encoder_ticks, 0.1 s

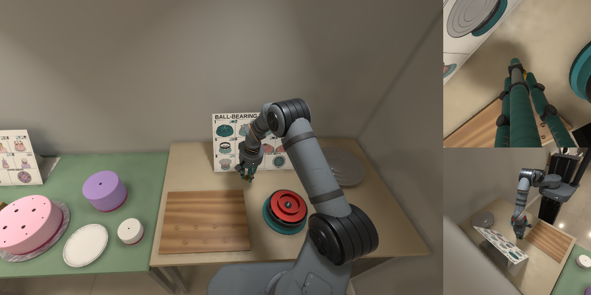R joints 38 -55 60 88 -9 36 7, 588 26 58, 1 0 -100, 2 -100 0, 28. Torso joints 863. Base. Camera 20 167 877, 68 -2 -73, -3 -100 0
2481,1422,2730,3054,1942,2456,2127,28,863,0,0,2048

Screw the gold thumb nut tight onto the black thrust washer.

2529,1384,2652,3120,1940,2477,2023,19,863,0,0,2048
